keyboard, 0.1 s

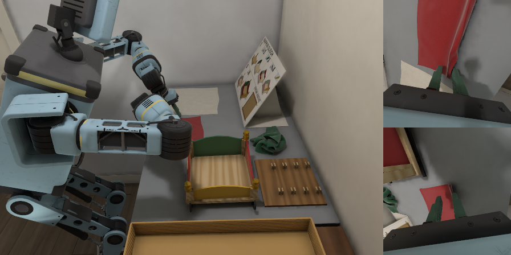R -128 727 915, 42 91 -1, -91 42 1, 24. L -126 734 1135, 40 92 -1, -91 40 2, 24. Base. Camera 1527, -4 58 81, 100 7 0

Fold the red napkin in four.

R> d1 r8 w4 k1 q2 j1 z3 L> r6 j1
